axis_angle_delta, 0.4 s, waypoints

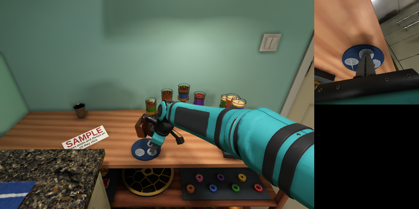R 612 229 30, 12 32 -94, -93 36 0, 2. Base. Camera 46 242 609, 85 -5 -53, -8 -100 -2

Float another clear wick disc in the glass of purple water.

position: 0.7 -1.4 4.9; rotation: -0.07 0.04 -1.00 4.2; gripper: 0.0
base: 0.0 0.0 0.0
